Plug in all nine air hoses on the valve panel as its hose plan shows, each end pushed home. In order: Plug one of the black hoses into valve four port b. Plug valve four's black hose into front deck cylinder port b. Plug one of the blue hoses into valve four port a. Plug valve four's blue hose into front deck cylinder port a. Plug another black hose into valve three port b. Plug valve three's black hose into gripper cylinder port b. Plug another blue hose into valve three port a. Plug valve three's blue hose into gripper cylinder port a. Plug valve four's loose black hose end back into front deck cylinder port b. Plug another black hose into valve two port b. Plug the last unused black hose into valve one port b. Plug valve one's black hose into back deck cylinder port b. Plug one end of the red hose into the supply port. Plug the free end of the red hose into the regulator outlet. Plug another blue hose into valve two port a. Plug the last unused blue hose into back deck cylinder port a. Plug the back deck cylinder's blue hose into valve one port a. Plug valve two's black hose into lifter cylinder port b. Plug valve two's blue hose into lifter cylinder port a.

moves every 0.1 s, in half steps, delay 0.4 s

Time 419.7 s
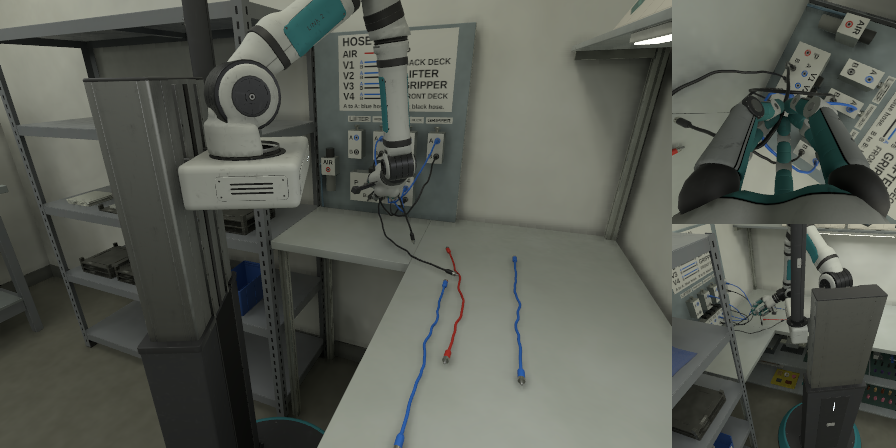C522 R534581526494549587557430543009t500488647i512496647m508511647r492510647l487496647e517451460

hold
hold
hold
hold
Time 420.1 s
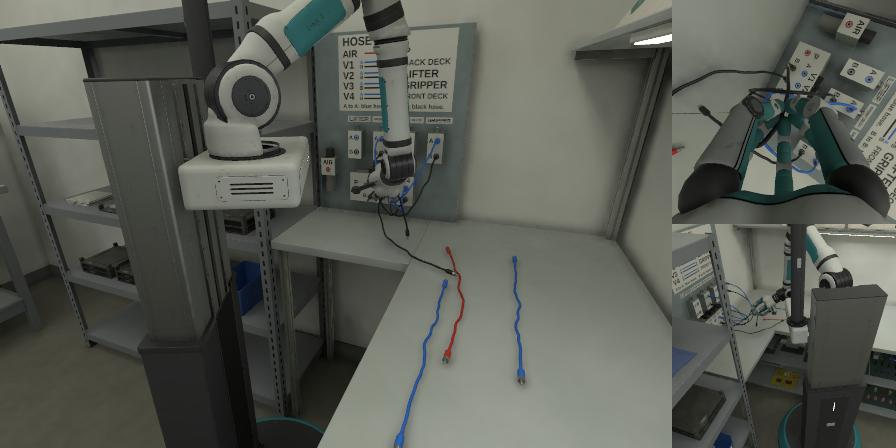C522 R534581526494549587557430543010t500488647i512496647m508511647r493510647l487496647e517451460

hold
hold
hold
hold
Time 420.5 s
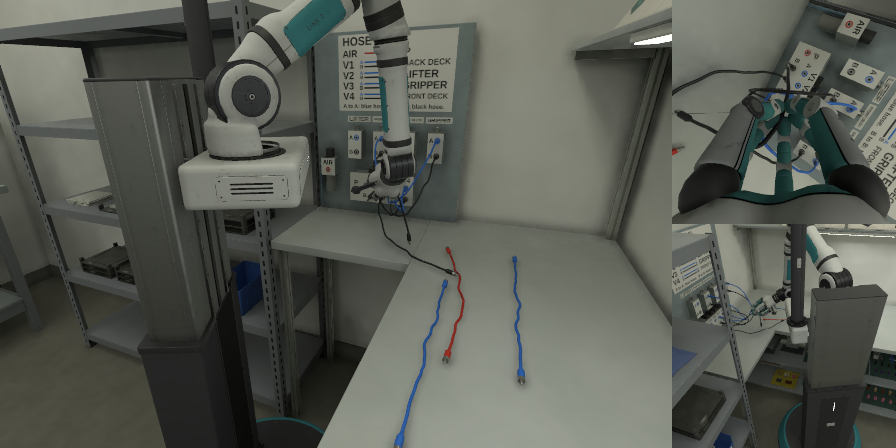C522 R534581526494549587557430543009t500488647i512496647m508511647r493510647l487496647e517451460

hold
hold
hold
hold
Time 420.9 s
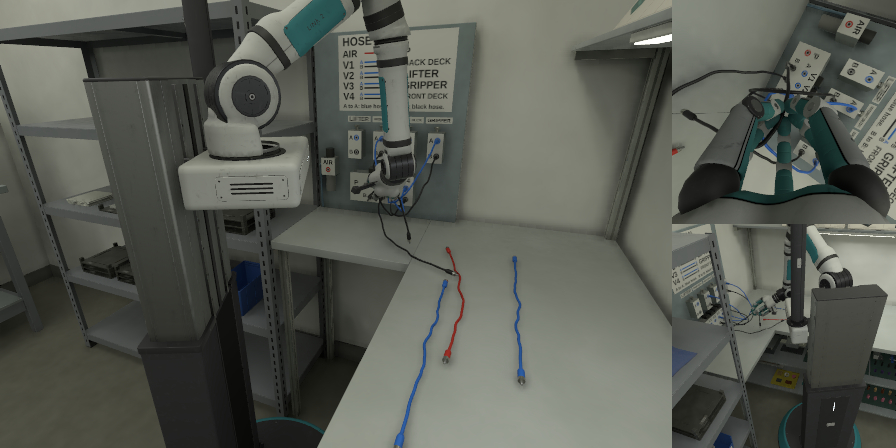C522 R534581526494549587557430543009t500488647i512496647m508511647r493510647l487496647e517451460

Rr490493499
hold
Rl516510488
hold
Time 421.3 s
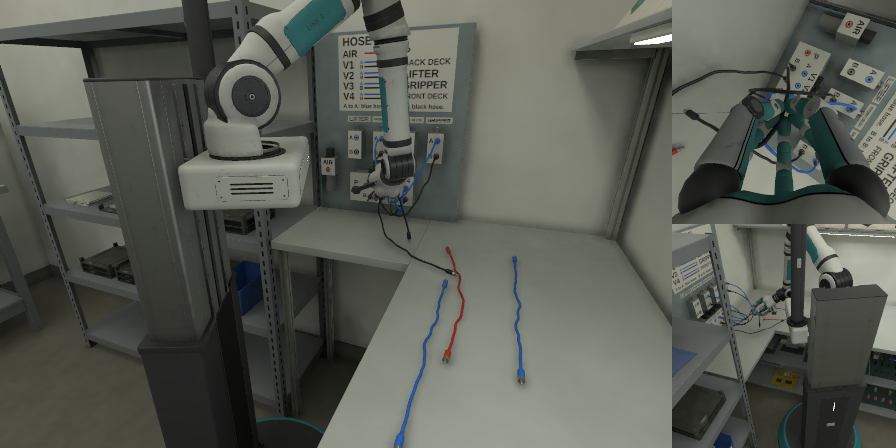C522 R534581526494549587557430543009t500488647i512496647m508511647r493510647l487496647e517451460

Rl516510488
hold
hold
R500510497
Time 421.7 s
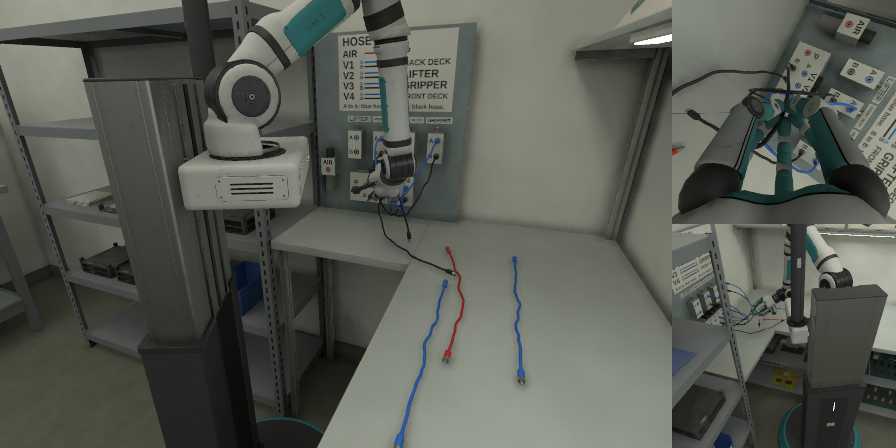C522 R534581526494549587557430543010t500488647i512496647m508511647r493511646l488496647e517451460

R497524498499500502500
R492538501498496503500
R485544506498494503500r489492500
R472544511498490503500
R458540519498486503500
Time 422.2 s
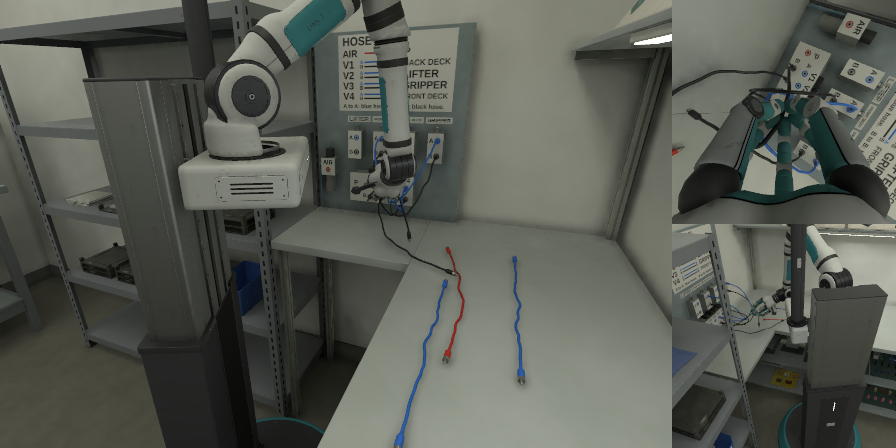C522 R534583526494549587557430543010t500488647i512496647m508511647r493511646l488496646e519453461

R452536521499486502500
R449532522499486502500r497495498l511507491
R449532522499484502500r506500498l510506492
R452536521499484502500m499499500r508502499l508506493
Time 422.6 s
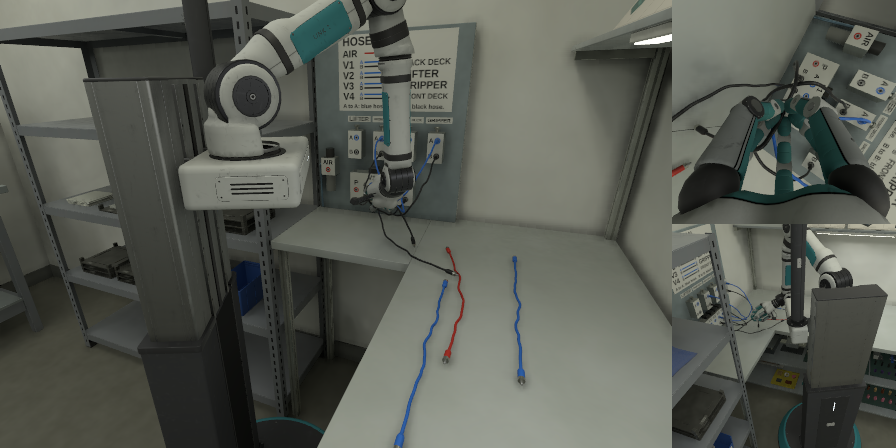C522 R529593529487551585556433548010t500488647i512496647m508511647r491511647l489497645e522462467

R457542518500486503500r508502499l507505494
R466548515500488503500m498499500r506500499l506505495
R478554509499490502500r505499499l505504497
R492558501500494500500r505499499l504503498
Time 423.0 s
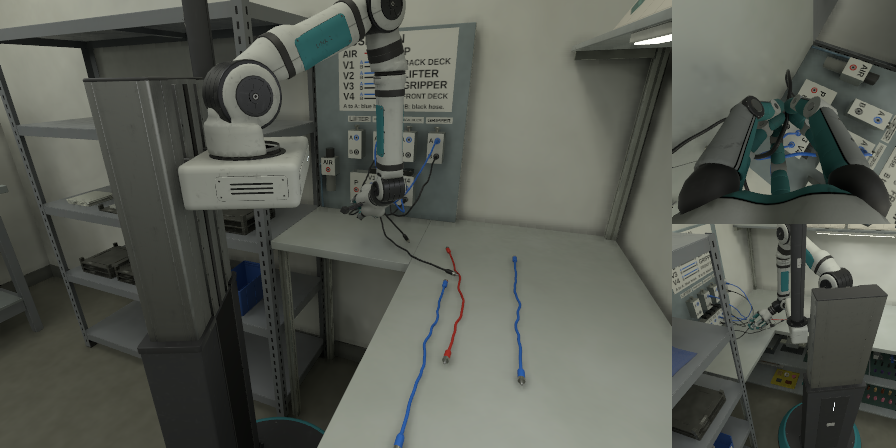C522 R519600533478551583552434554014t500487647i512496647m509511647r482506647l493499643e521467473

R513550490501500498500l503503498
R533538479501504498500m497498499r504499499l501502499
R547522473502508497500r503499498l500501499
R554508471502510497500l499501500
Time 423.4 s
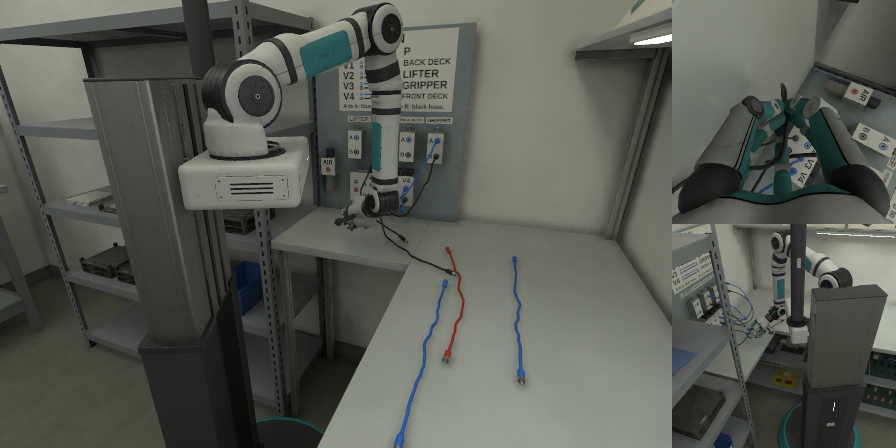C522 R512613537469551580547435560013t500487647i512496647m509511647r488511648l494499643e523481480

R556500472501512496500l499500500
R553498472502512494500m497497498r501498499l498500501
R546496475504508495500l497500502
R536496479502506497500l497499502
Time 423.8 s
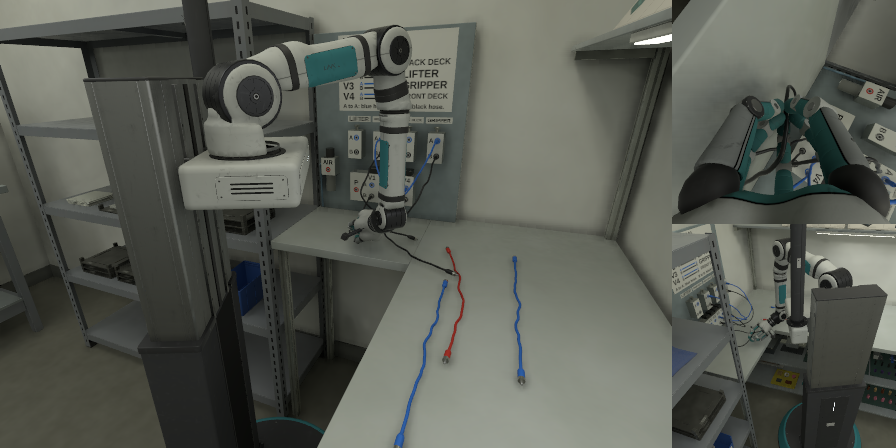C522 R520620533473550582548433557012t500487647i512496647m508511647r491512648l493499644e529488474

R525498486r501497499l496499502
R514498491501504498500r502497499l496499502
R506498495m498497498
R502496497t500499500i501500500m499499498r502498499l497499502
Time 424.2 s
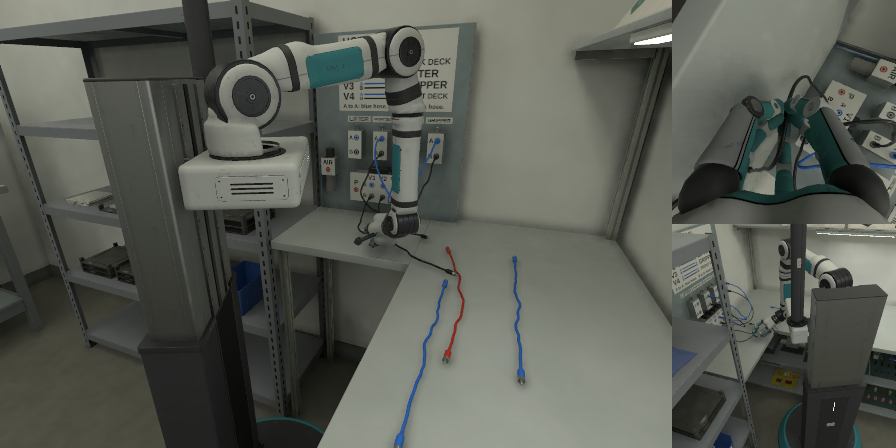C522 R532620528480549585550431552011t500487647i512496647m508511647r491512647l491498644e533489468

R501496496t500496499i504499499m502503498r499502498l494498501
Rt500492499i507498499m505507499r496506499l490497500
Rt500490500i510497500m507510501r494509500l488496500
Rt500489500i511496501m508511502r493510501l490496500
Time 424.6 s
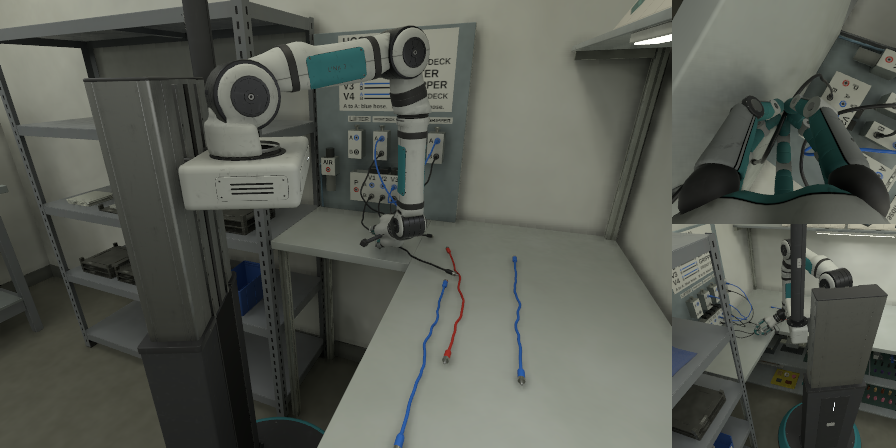C522 R535620526482549586551430550009t500487647i512496647m506509646r492510647l487496647e534489466

Rl494498500
Rl498499500
hold
hold
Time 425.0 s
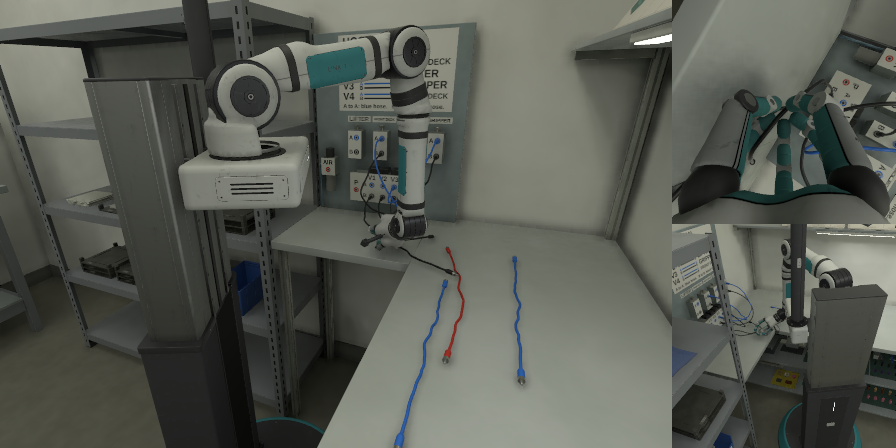C522 R535620526483549586551430550025t500478647i520494646m511516645r488516646l477493647e534489466

R498496496
R496496495
R496494495
R498494493
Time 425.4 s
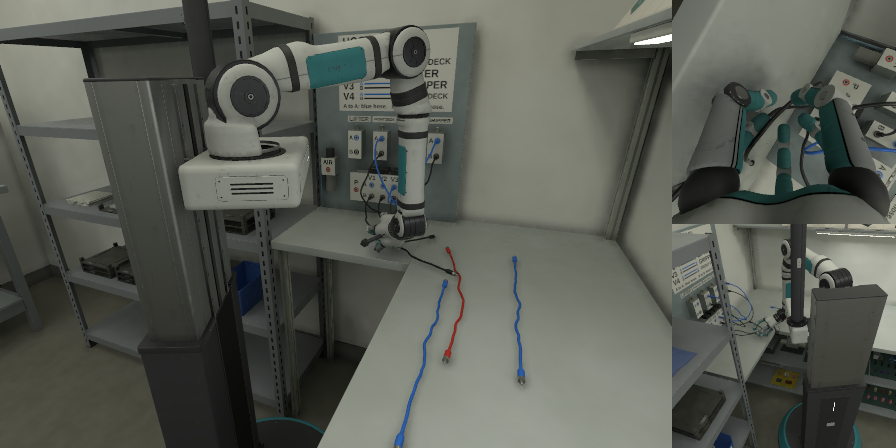C522 R535620526482549586551430550038t500473646i526492647m516522646r484521647l474491647e534489466

R497492490
R495490486
R494488481
R492484477
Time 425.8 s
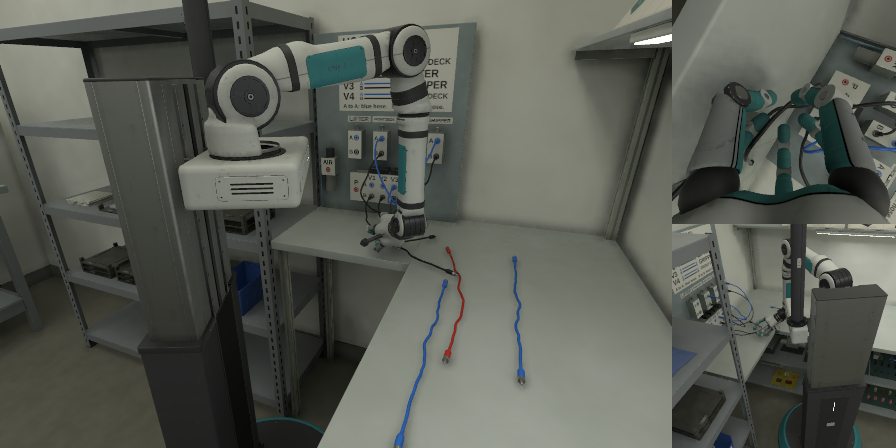C522 R535620525483549586551430550038t500473646i526491647m516522647r484521647l474491647e534488465

R491478468
R492474464
R490474463
R489474464
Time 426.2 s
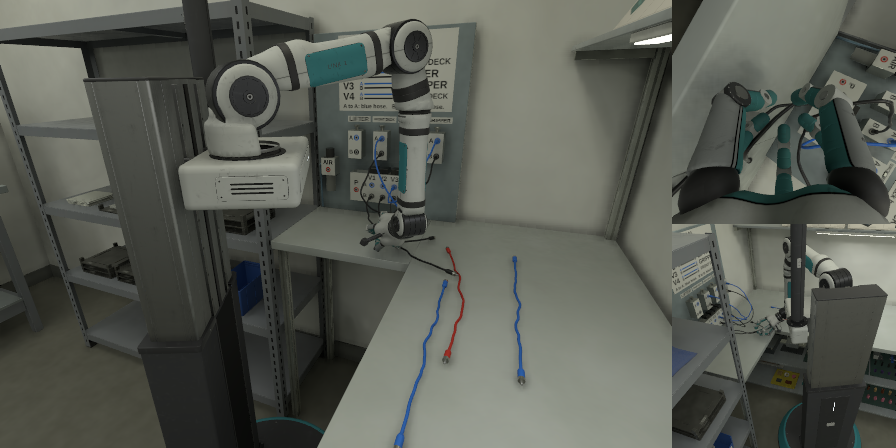C522 R534617521483549585551430550038t500473646i526491647m516522647r484521647l474491647e535485463

R493478470
R494484478
R495492486
R498494493
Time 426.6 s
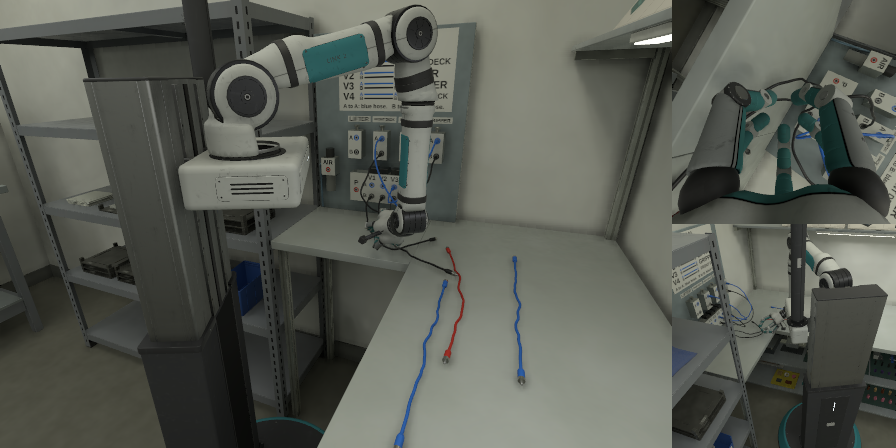C522 R533612513483549586551430550038t500473646i526491647m516522647r484521647l474491647e536480457

hold
hold
hold
R508496499503498492500
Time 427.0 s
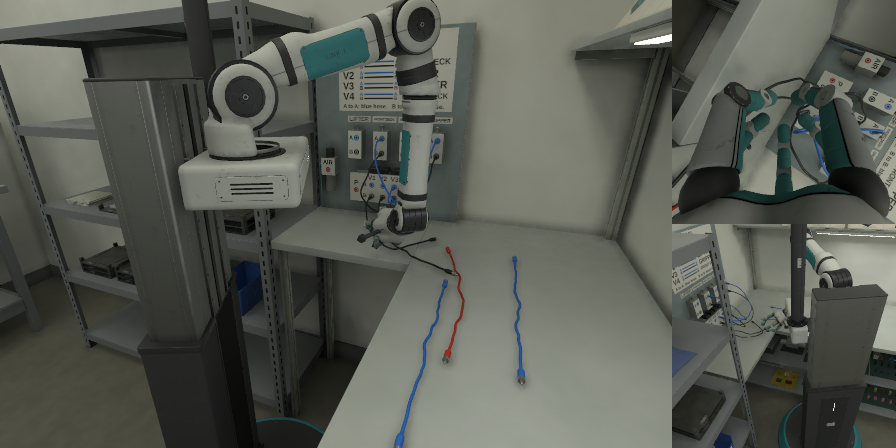C522 R532610510483549586551430550038t500473646i526491647m516522647r484521647l474491647e536478454

R520494497504496485500
R531494498507496478500
R540492500509494472500
R544490498508492469500
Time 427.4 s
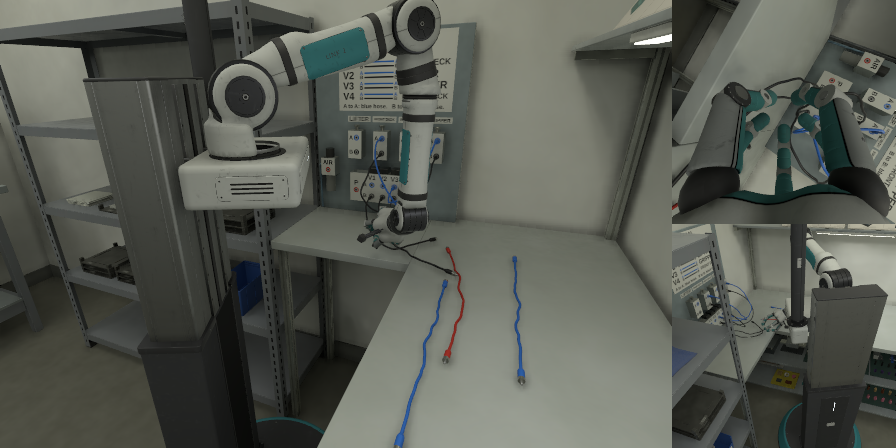C522 R533609511483548586549428550038t500473646i526491647m516522647r484521647l474491647e536478454

R548490499511492466500
R548490499511492466500
R548490499509494464500
R546490499507494463500
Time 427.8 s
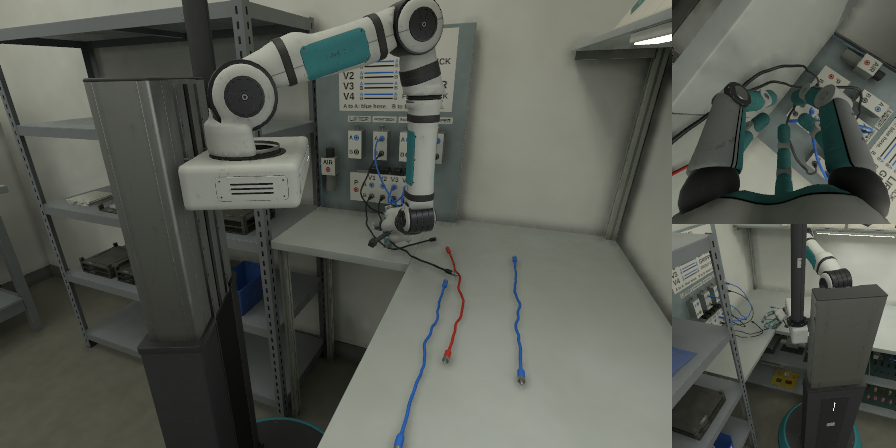C522 R542608511488546588531418547038t500473646i526491647m516522647r484521647l474491647e537478451

R544490501506492465500
R545490503508492466500
R542492504508492466500
R540492507506492465500
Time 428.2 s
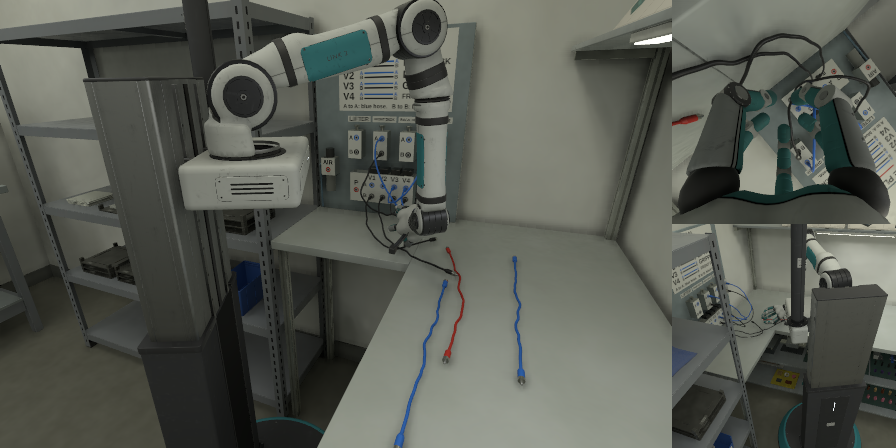C522 R553606511495542591504409542038t500473646i526491647m516522647r484521647l474491647e538480449

R538492509507492463500
R536494512506490465500
R534494515505490464500
R530496520506490465500
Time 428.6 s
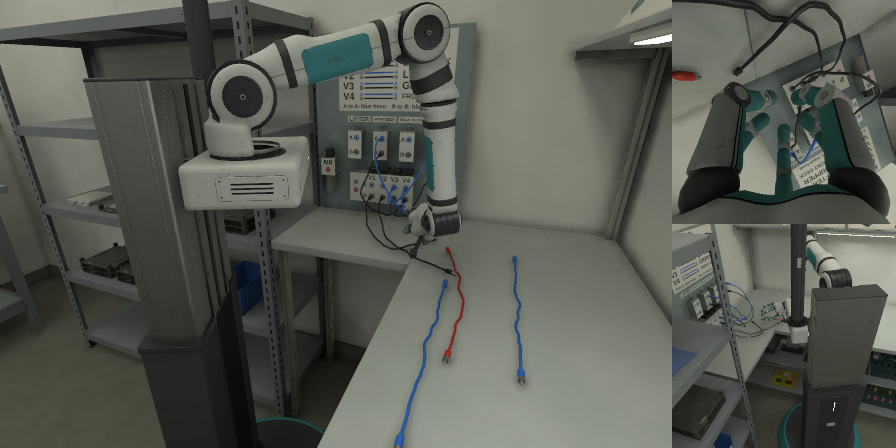C522 R563605513499537593477410536038t500473646i526491647m516522647r484521647l474491647e539482448

R526496522506490465500
R524496525506490465500
R520498530505488466500
R519500534505488466500
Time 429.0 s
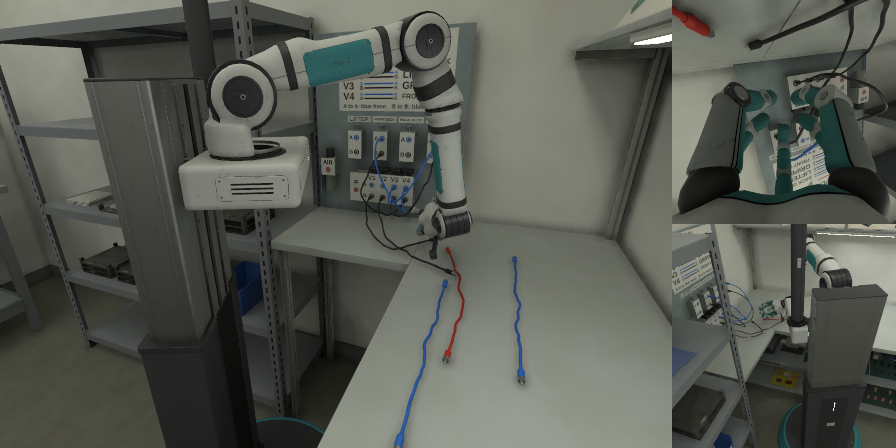C522 R571604517501532595450418528038t500473646i526491647m516522647r484521647l474491647e540487449

R517500538506488465500
R514500538508488466500
R511502538508488466500
R511502538508488466500
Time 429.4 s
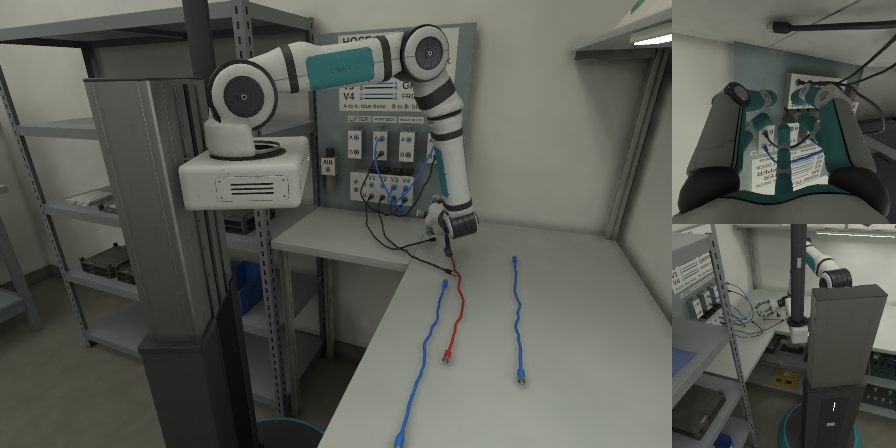C522 R577604524500528596428433519038t500473646i526491647m516522647r484521647l474491647e540492453

R511502538508488466500
R510502537508490466500
R506502539508490466500
R505504541509490464500
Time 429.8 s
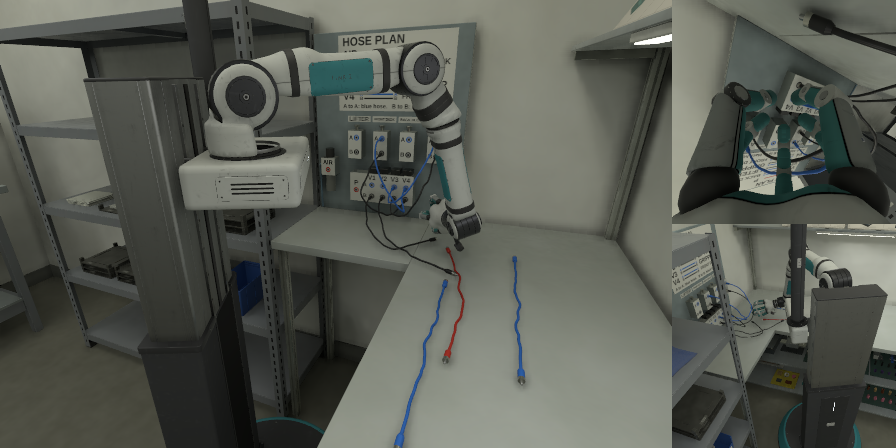C522 R580604534497522598412454507038t500473646i526491647m516522647r484521647l474491647e540499457

R504506538509490464500
R500506540509490467500
R497506545509490467500
R487508558511490468500
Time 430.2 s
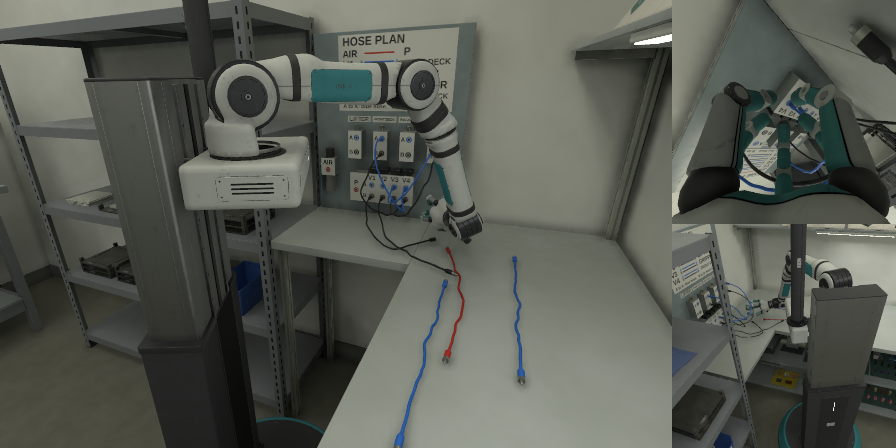C522 R582605543494516598402479497038t500473646i526491647m516522647r484521647l474491647e538507461

R475508567512490474500
R460508570511490488500
R448504566506492502500
R451502549
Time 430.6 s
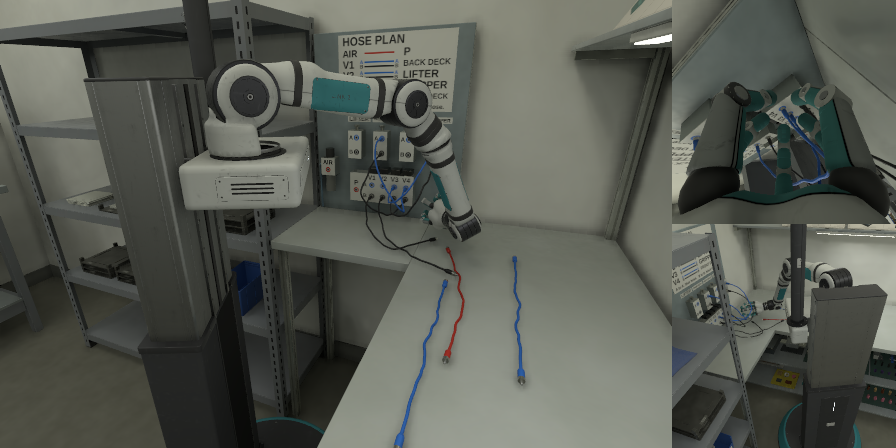C522 R581607554488511599401505488038t500473646i526491647m516522647r484521647l474491647e536517466

R463498530500500503500
R475498517
R486496509
R490496503
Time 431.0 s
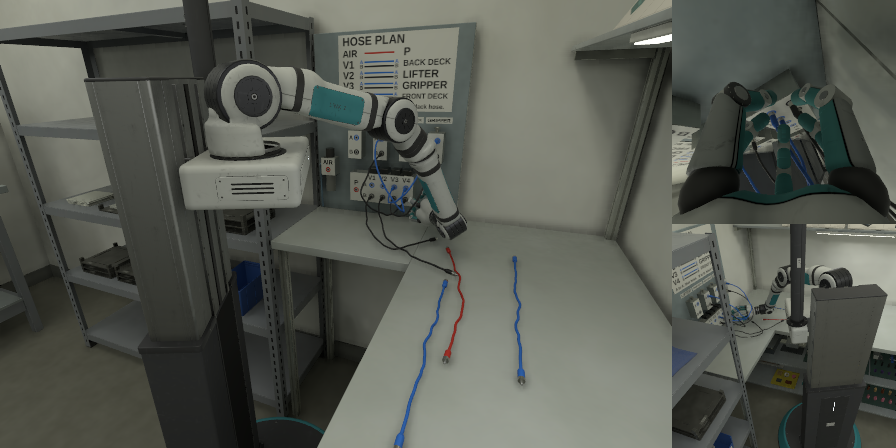C522 R571609569483506598402509482038t500473646i526491647m516522647r484521647l474491647e530523474

Rr500501500
hold
R498498499
Rr499501500
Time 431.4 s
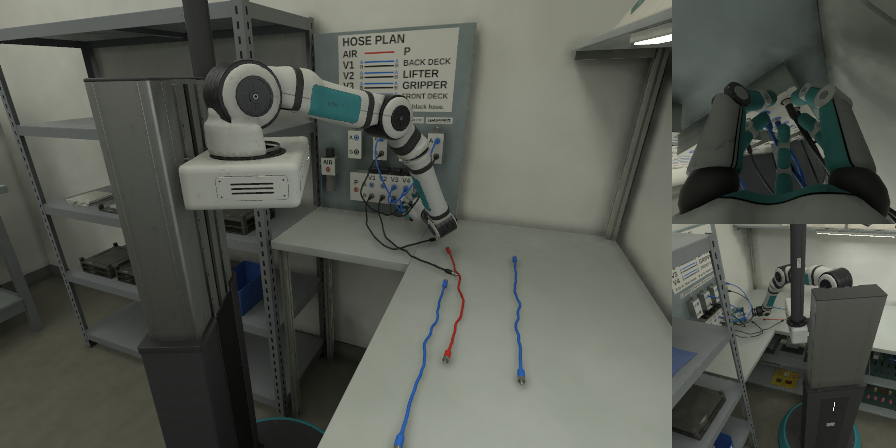C522 R567609571483506598402508482038t500473646i526491647m516522647r484521647l474491647e529522476

hold
Rt500501500i499500499m500499500r500499500l501500499
R493498502
R488500506i497501500m499499500l502501500
R485500504i499501500l501501500
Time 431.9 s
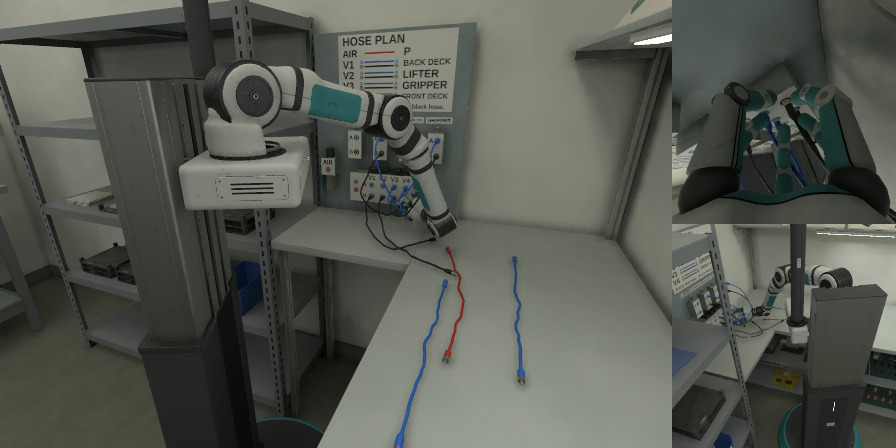C522 R567609571483506598402508482038t500473646i526491647m516522647r484522646l474491647e529522476

R483500502t500504498i494502497m496494497r504495497l506502497
R486498502t500501500i499501500m500499500r501500500l501500500
R487498500t500504501i496501501m498497501r502498501l503501501
R488498499501500498500r501500502
R490498497t500505500i496501500m497496500r503498501l504501500
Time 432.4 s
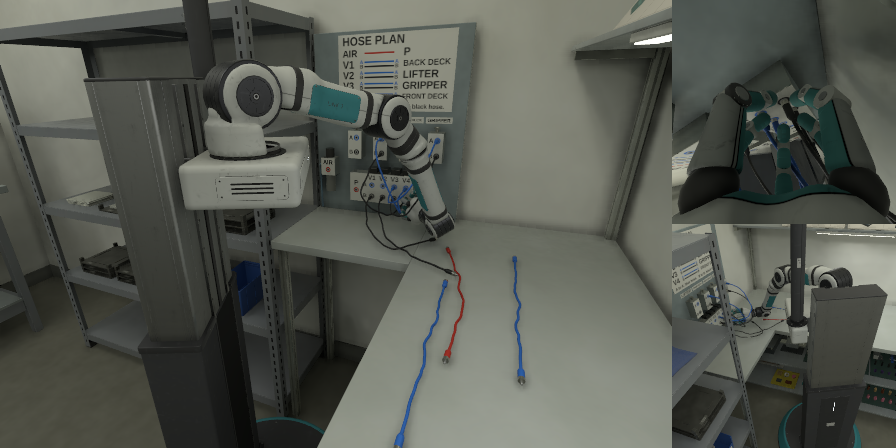C522 R565610572483506598402508482036t500474646i524492647m515521646r484520646l475492646e528522477

R491498498t500506500i494502500m497495500r503498501l505502500
R492498497t500506500i494502500m497495500r503498501l505502500
Rt500505500m497496500r504497500l505502500
R497498498t500502499i497501499m498498499r503499499l503501499
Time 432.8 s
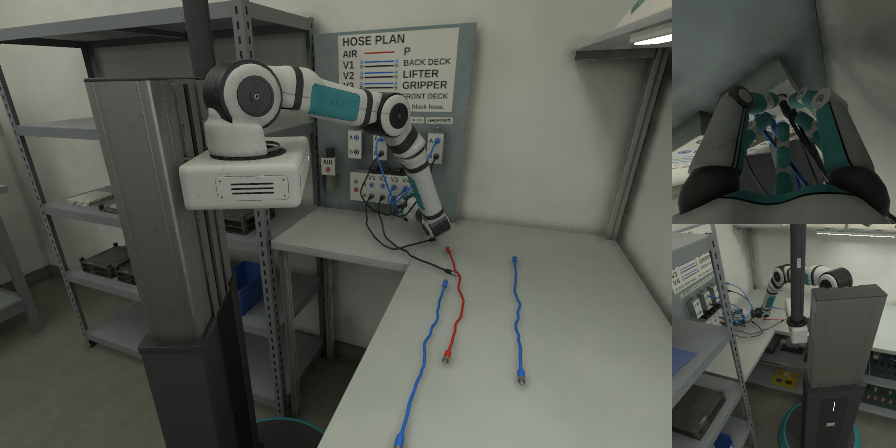C522 R563610573483506598402509482028t500478647i520493647m513518647r486516646l478493647e528521478

Rt500507497i490503495m493492495r507493495l509503495
Rt500503500i498501500m497497500r503498500l503501500
Rt500503499i495502498m496495497r504496498l505501498
Rt500508496i488504493m491489492r510490493l511504494
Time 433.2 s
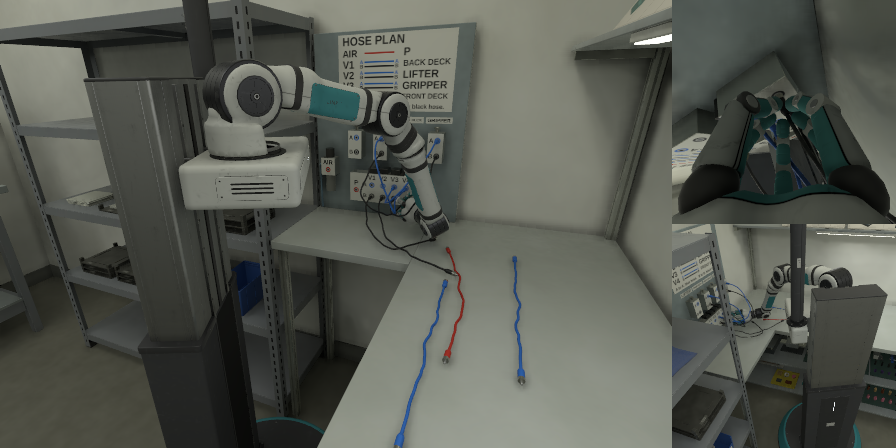C522 R562610573483506598402509482018t500484647i515495647m511514647r489513647l483495647e528521478

Rt500500501i501499501m498499500r502500500l500500501
R500498503t500504498i494502497m494494496r506495496l505502497
R502498504t500498501i503499502m500502501r501502501l498499502
R501496506m498500500r502501500l499500501
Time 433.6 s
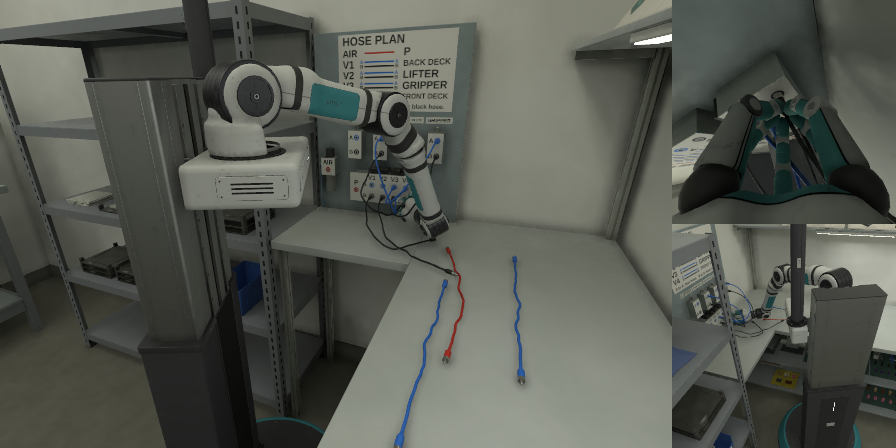C522 R562610572483506598402509482011t500488646i510497646m509511646r490510646l488496645e528521478

R501496508
Rm497498499r503500500
Rm496498499
Rr503499500
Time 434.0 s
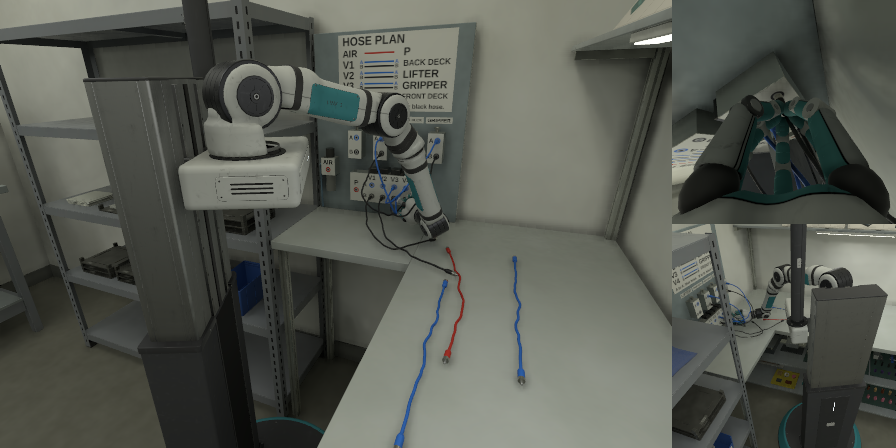C522 R562610573483506598402509482010t500488646i509497646m509511646r490510646l489496645e528521478

Rm495497499
R501494506m495497498r503499499
R504492508r504498499
R506490512m495496497
R506490515m494496497
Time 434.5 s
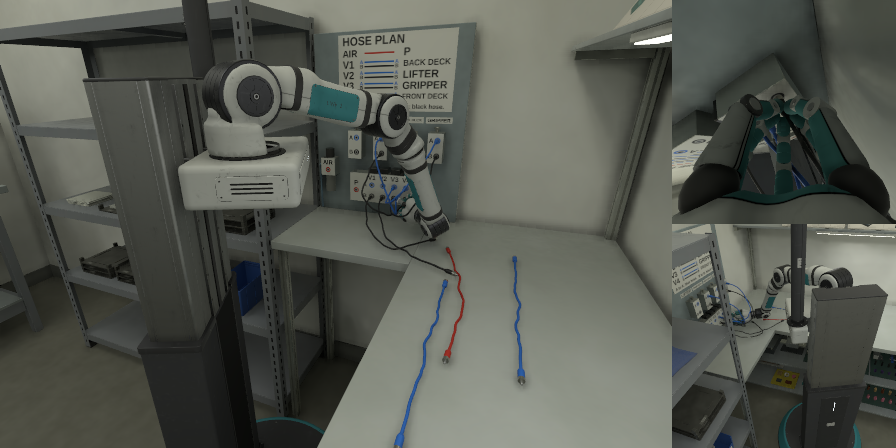C522 R562610573483506598402509482013t500486647i512497647m510512648r491511647l488496647e527522478

R507492518
R507492518m494495496r505497498
R506494515m493495496
hold
Rm491494495r508494496
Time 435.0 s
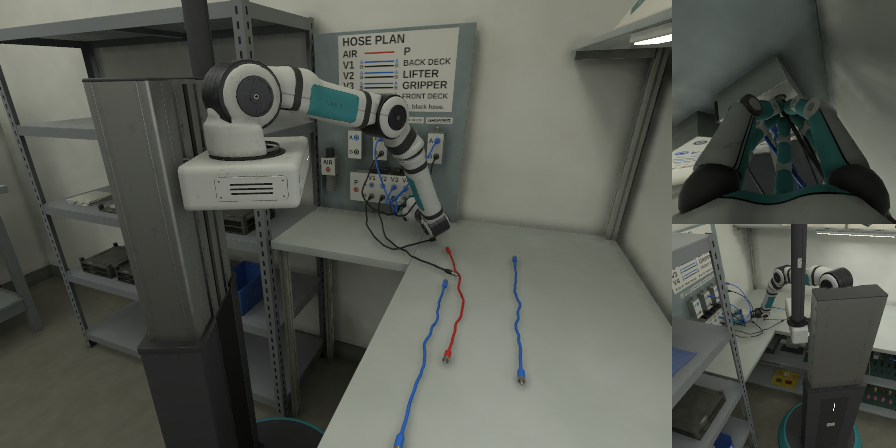C522 R563610574482506598402509482013t500486647i512497647m509512648r490512648l488496647e527523478

Rm491493495r509494495
R504492508r510493495
Rm490492495r511493494
Rm490492494r511492494
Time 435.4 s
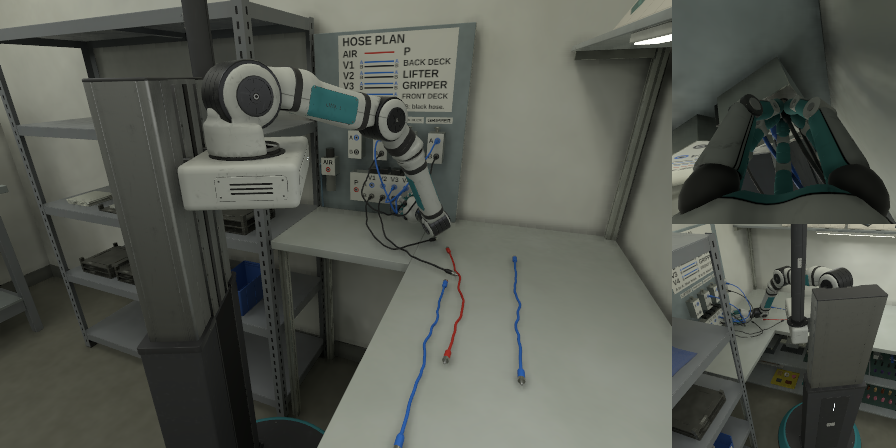C522 R564610576482506598402509481015t500486647i512497647m510513648r489513649l488496647e527523479

Rm489492494r512492493
R502494507m489491493r513491493
R500494503m488491493r513491492
R500496500r514491492
R498496499m487491493r514491492
R498496496r515491492
Rm487492493r515492491
Rr516492491
